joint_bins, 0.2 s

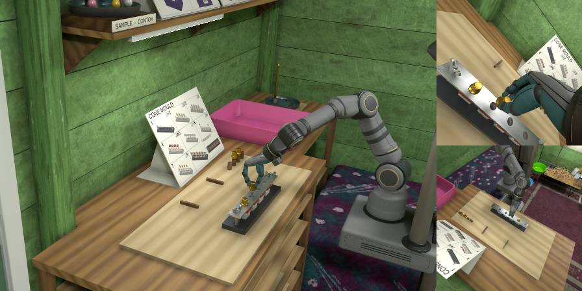R joints 9 29 65 94 -65 60 77, 469 283 124, 0 2 -100, 100 -1 0, 11, tips 13 26 105, 18 49 106, 3 50 105. Torso joints 424. Base. Camera -5 1626 854, 38 -84 -39, -90 -43 5

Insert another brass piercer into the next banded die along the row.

127 129 126 130 126 126 131 0 128 128 128 128 128 128 128 128 128 128 128 128 128
